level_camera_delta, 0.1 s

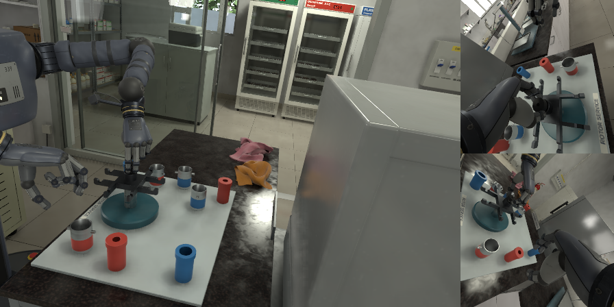R -296 371 536, 34 94 -2, 70 -24 67, 47, tips 15 16 124, 23 77 125, 6 77 125, -10 40 66, -21 40 59. L -233 423 797, 0 100 1, -40 -1 92, 24, tips 15 -28 124, 24 -67 125, 6 -67 125, -10 -41 57, -22 -42 52. Camera 599, 5 40 92, 99 -13 0

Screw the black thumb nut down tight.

R500500500t500500500i500500500m499500500r500500500l499500500 L499500499499534500485t505459480i496522492m499520491r500500500l500500500
